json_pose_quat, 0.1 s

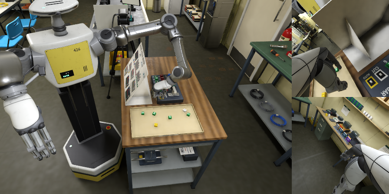R 606 -222 423, 0 0 -100, 100 0 0, 104, tips 9 -10 133, 25 112 135, 7 113 135, -11 113 131. L 400 407 109, -2 -1 -100, 53 85 -1, 24, tips 14 -23 134, 16 -79 135, 7 -47 80, -11 -44 71. Base. Camera 1033 -152 899, -59 43 -69, 57 82 3
{"right": {"position": [0.606, -0.222, 0.423], "rotation": [0.000, -0.707, -0.707, 0.001], "gripper": 0.104, "thumb": [0.009, -0.010, 0.133], "index": [0.025, 0.112, 0.135], "middle": [0.007, 0.113, 0.135], "ring": [-0.011, 0.113, 0.131]}, "left": {"position": [0.400, 0.407, 0.109], "rotation": [0.007, -0.278, -0.961, 0.005], "gripper": 0.024, "thumb": [0.014, -0.023, 0.134], "index": [0.016, -0.079, 0.135], "middle": [0.007, -0.047, 0.080], "ring": [-0.011, -0.044, 0.071]}, "base": [0.000, 0.000, 0.000]}

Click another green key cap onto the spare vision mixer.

{"left": {"position": [0.402, 0.357, 0.095], "rotation": [0.004, -0.284, -0.959, 0.005], "middle": [0.006, -0.047, 0.080]}}
